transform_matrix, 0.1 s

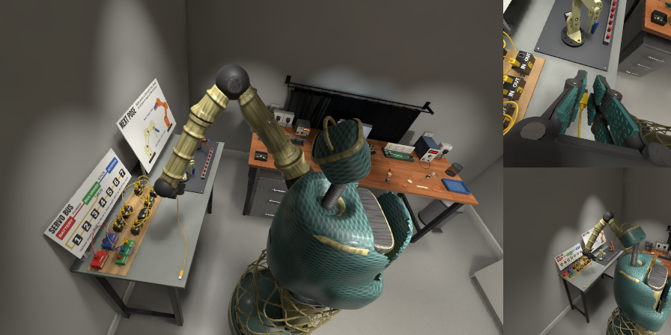R 622 -263 181, -7 -62 -78, -99 10 1, 13. Base. Camera 400 503 1140, -10 -71 -70, -99 -1 15
matrix: -0.074 -0.995 -0.068 0.622 -0.777 0.100 -0.621 -0.263 0.625 0.007 -0.781 0.181; gripper: 0.013
base: 0.000 0.000 0.000

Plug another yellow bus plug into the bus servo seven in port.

matrix: -0.085 -0.996 -0.031 0.705 -0.935 0.090 -0.342 -0.232 0.344 0.000 -0.939 0.182; gripper: 0.000
